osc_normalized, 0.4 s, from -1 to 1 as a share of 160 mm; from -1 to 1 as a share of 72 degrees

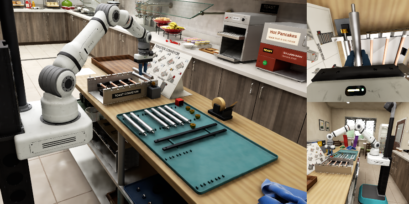R 641 330 146, -1 0 -100, -100 -8 0, 22. Base. Camera -152 -1054 635, 50 77 -39, 85 -52 6

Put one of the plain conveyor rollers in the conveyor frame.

[-0.032, 0.348, -0.069, 0.000, 0.000, 0.000, 1.00, 0.000, 0.000, 0.000]
